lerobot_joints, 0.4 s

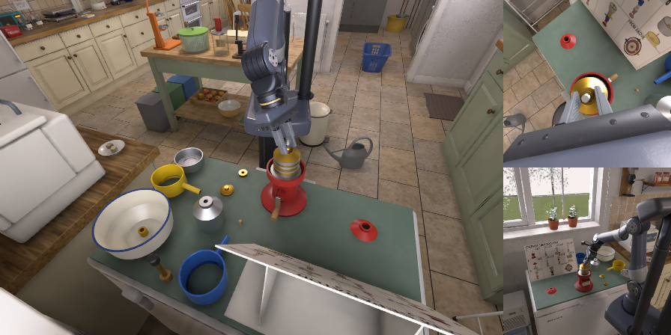R joints 0 20 101 29 48 107, 484 76 240, 25 35 -90, 82 -57 0, 29. Torso joints 580. Base. Camera 991 58 645, -71 -12 -69, -12 99 -5
{"j1.pos": 0.5, "j2.pos": 19.6, "j3.pos": 101.0, "j4.pos": 28.6, "j5.pos": 48.0, "j6.pos": 107.1, "grip.pos": 27, "t1.pos": 580.0, "forward.pos": 0.0, "left.pos": 0.0, "turn_left.pos": 0.0}

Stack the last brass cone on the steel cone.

{"j1.pos": 0.4, "j2.pos": 19.9, "j3.pos": 101.2, "j4.pos": 28.8, "j5.pos": 47.5, "j6.pos": 106.9, "grip.pos": 0, "t1.pos": 580.0, "forward.pos": 0.0, "left.pos": 0.0, "turn_left.pos": 0.0}
